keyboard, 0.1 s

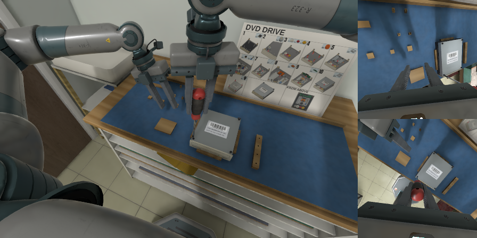R 49 306 293, 1 100 -1, 100 -1 4, 33. L -42 431 430, 37 92 -16, 84 -40 -38, 50. Camera 510, 0 77 64, 100 0 0

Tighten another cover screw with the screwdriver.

R> f1 w1 q12 x10
